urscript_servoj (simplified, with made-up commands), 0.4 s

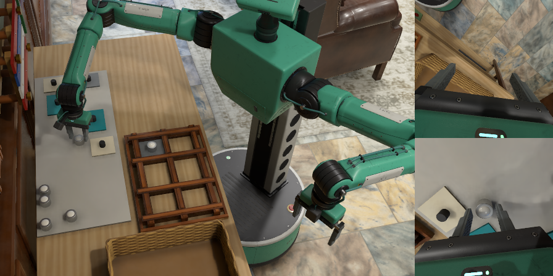R joints 99 53 -114 93 -85 73 3, 619 -354 822, 0 0 -100, 57 -82 0, 47. L joints 3 104 11 107 108 -99 19, 438 537 1060, 0 0 -100, 0 100 0, 110. Torso joints 542. Base. Camera 1190 824 2195, -49 -46 -74, -72 70 5
right: servoj([1.7312, 0.9242, -1.9828, 1.6244, -1.4902, 1.2795, 0.0592])
right: rq_move(147)
left: servoj([0.0585, 1.8159, 0.1891, 1.8601, 1.8794, -1.7304, 0.3302])
left: rq_move(0)
set_torso([0.542])
set_base([0.000, 0.000, 0.0000])

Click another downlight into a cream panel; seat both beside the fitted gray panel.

right: servoj([1.6932, 0.9222, -1.9763, 1.6186, -1.5138, 1.2560, 0.0640])
left: servoj([0.0606, 1.8092, 0.1840, 1.8638, 1.8729, -1.7290, 0.3318])
set_torso([0.546])
set_base([0.000, 0.000, 0.0004])
